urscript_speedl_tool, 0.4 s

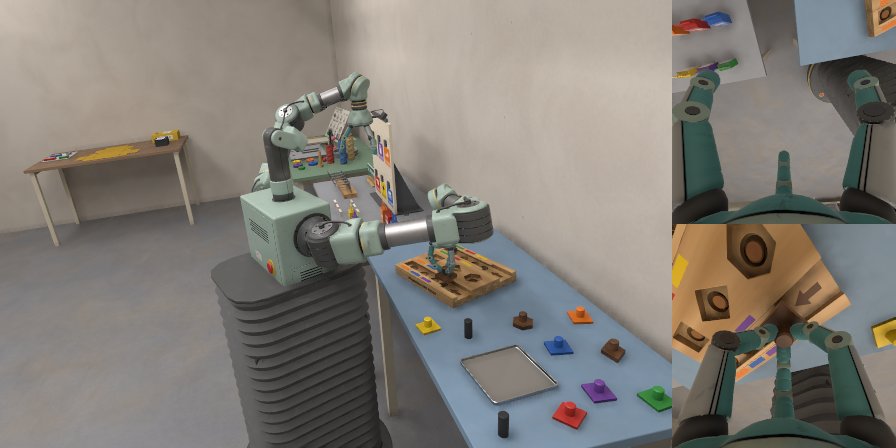R 266 732 1377, 1 100 6, -71 5 -71, 16, tips 0 -17 146, 15 8 146, -13 7 146. L 57 433 1855, 0 100 0, 49 0 -87, 142, tips 0 82 147, 71 -41 147, -71 -41 147. Base. Camera 1648, -4 37 93, 99 11 0

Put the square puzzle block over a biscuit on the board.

speedl(in_tool([-0.177, -0.172, 0.022, 0.09, -0.05, 0.13]), a=5) # right
rq_move(253) # right
set_thumb([0.000, 0.000, 0.000]) # right
set_index([0.000, 0.000, 0.000]) # right
set_middle([0.000, 0.000, 0.000]) # right
speedl(in_tool([-0.001, -0.001, 0.000, 0.00, 0.00, 0.00]), a=5) # left
rq_move(0) # left
set_thumb([0.000, 0.000, 0.000]) # left
set_index([0.000, 0.000, 0.000]) # left
set_middle([0.000, 0.000, 0.000]) # left
set_base([0.000, 0.000, 0.000])
